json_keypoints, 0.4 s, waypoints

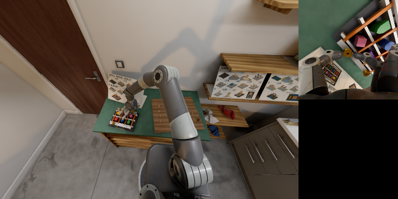R 511 381 923, -3 4 -100, -66 75 6, 29, tips 0 -27 158, 30 123 159, 0 25 160, -30 125 156. Base. Camera 14 164 1791, 60 6 -79, 9 -100 0
{"arm": {"points": [515.0, 375.3, 1042.8, 527.3, 362.3, 921.6, 494.8, 398.9, 924.3], "thumb": [0.0, -27.5, 157.8], "index": [30.3, 123.0, 158.6], "middle": [0.0, 24.8, 160.3], "ring": [-30.3, 125.0, 156.4]}, "base": [0.0, 0.0, 0.000]}

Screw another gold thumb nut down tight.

{"arm": {"points": [517.5, 379.2, 1042.0, 534.7, 378.4, 920.8, 486.1, 381.0, 923.7], "thumb": [0.0, -27.4, 158.0], "index": [30.3, 124.8, 156.8], "middle": [0.0, 24.7, 159.8], "ring": [-30.3, 125.1, 156.8]}}
